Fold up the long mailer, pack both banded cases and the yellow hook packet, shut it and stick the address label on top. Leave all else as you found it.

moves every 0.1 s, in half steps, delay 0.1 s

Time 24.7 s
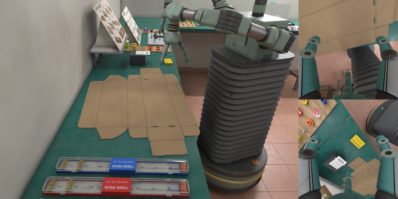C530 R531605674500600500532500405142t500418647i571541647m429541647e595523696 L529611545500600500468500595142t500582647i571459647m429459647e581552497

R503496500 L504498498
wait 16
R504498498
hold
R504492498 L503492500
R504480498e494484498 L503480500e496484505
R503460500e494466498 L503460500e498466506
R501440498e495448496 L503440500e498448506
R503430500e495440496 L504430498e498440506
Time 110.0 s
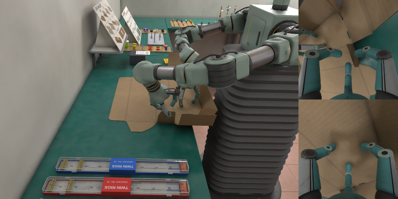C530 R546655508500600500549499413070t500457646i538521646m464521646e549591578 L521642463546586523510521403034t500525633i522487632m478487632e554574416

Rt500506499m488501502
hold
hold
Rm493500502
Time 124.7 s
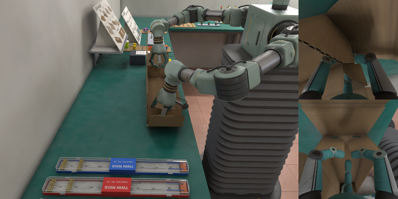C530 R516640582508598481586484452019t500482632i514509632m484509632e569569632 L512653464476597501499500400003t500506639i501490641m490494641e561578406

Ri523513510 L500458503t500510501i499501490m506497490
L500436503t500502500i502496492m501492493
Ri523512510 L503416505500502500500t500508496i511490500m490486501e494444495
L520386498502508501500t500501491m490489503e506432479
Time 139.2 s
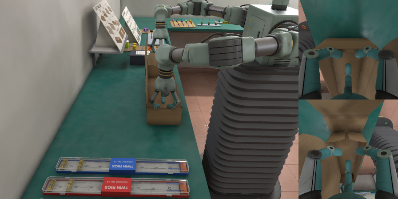C530 R517618592503597478587486452028t500478635i523514637m484509632e576559638 L515639467499600499413499450037t500526629i521489629m475486632e555557413

R505486680461500505500t500503498i495497497 Lt500503503
R510530674458500502500
R514572656458500502500
R516614622462500503500
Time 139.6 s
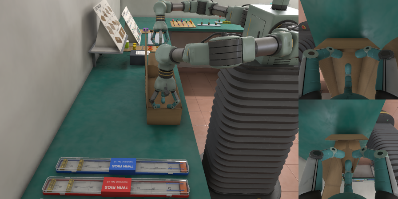C530 R517617618501591459587479455020t500482632i516509632m484509632e587560646 L516639467499600499414499450037t500527630i521489629m475486632e555557413

R514646585466500501500 Li504497503
R510666536468500502500
R505668497470500502500 Lm499500500
R503626480478500503500
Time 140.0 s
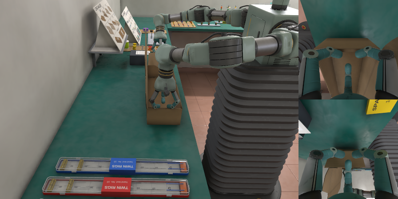C530 R519638630501581442587470460020t500482632i516509632m484509632e585571644 L516639467499600499414499450037t500527630i521489629m475486632e555557413

R502574481
hold
R502508494
hold
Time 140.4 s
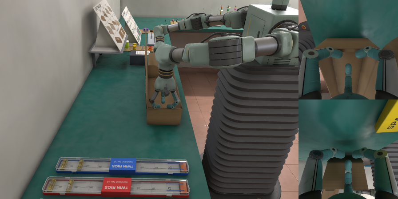C530 R519650627500576435587468463020t500482632i516509632m484509632e580582638 L516639467499600499414499450038t500527630i521489629m474486632e555557413

hold
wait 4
R502494497
hold
hold
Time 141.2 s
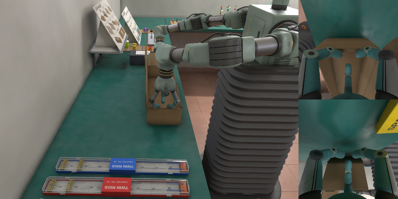C530 R519651627500576436587468462020t500482632i516509632m484509632e580582638 L516639467499600499414499450038t500527630i521489629m474486632e555557413

hold
hold
R496504476496502499500t500491500i508504500m492505500
R489512456490504500500t500488500i510506500m489506500
R487514433486502499500t500489501
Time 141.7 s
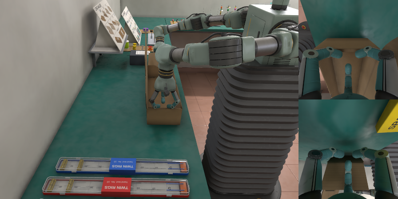C530 R519651626500576435587468462028t500478632i519511632m481511632e580582638 L516639467499600499414499450038t500527630i521489629m474486632e555557413

R491510424484502500500t500495500i505503500m495503500
R497502426483500499500
R501492432479500501500
R502478433474500500500
